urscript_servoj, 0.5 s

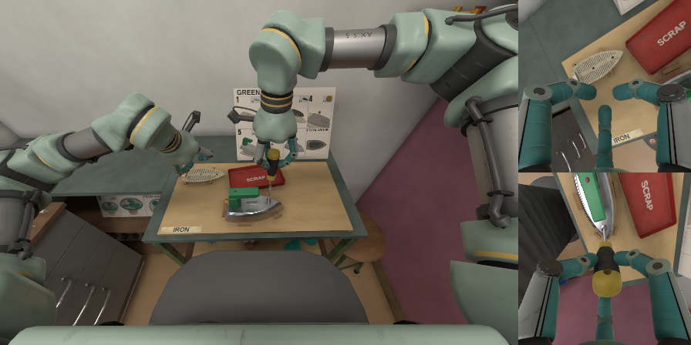R joints 113 19 -95 106 -102 106 -84, 422 -33 248, 0 -1 -100, 72 -69 0, 25, tips 0 -18 145, 19 11 146, -19 11 146. L joints 79 46 -65 132 -161 126 -57, 492 197 191, 51 -2 -86, 1 -100 3, 23, tips 0 20 133, 17 -10 133, -17 -10 132. Torso joints 387. Base. Camera 105 1 560, 67 0 -75, 0 -100 0
servoj([1.9791, 0.3342, -1.6519, 1.8550, -1.7746, 1.8451, -1.4648]) # right
rq_move(209) # right
set_thumb([0.000, -0.018, 0.145]) # right
set_index([0.019, 0.011, 0.146]) # right
set_middle([-0.019, 0.011, 0.146]) # right
servoj([1.3702, 0.8053, -1.1375, 2.2962, -2.8069, 2.1949, -0.9904]) # left
rq_move(213) # left
set_thumb([0.000, 0.020, 0.133]) # left
set_index([0.017, -0.010, 0.133]) # left
set_middle([-0.017, -0.010, 0.132]) # left
set_torso([0.387])
set_base([0.000, 0.000, 0.0000])

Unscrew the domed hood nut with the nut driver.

servoj([2.0193, 0.3290, -1.7052, 1.8536, -1.7175, 1.7847, -2.4374]) # right
rq_move(204) # right
set_thumb([0.000, -0.021, 0.145]) # right
set_index([0.021, 0.012, 0.146]) # right
set_middle([-0.021, 0.012, 0.146]) # right
rq_move(212) # left
set_base([0.000, 0.000, 0.0003])
